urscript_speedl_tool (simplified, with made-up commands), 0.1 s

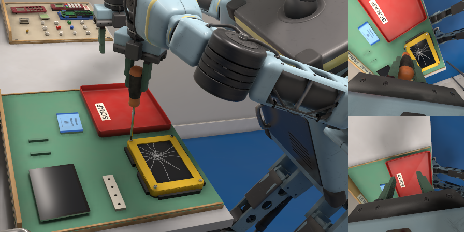R -100 543 1230, 1 100 2, 93 -2 36, 56. L -22 512 975, 0 100 0, 93 0 -38, 29. Base. Camera 708, 7 52 85, 99 -13 0

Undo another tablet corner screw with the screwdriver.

right: speedl(in_tool([0.000, 0.000, 0.000, 0.00, 0.00, 0.00]), a=5)
right: rq_move(126)
left: speedl(in_tool([0.000, -0.007, -0.001, -0.05, 0.02, -2.07]), a=5)
left: rq_move(255)
set_base([0.000, 0.000, 0.00])
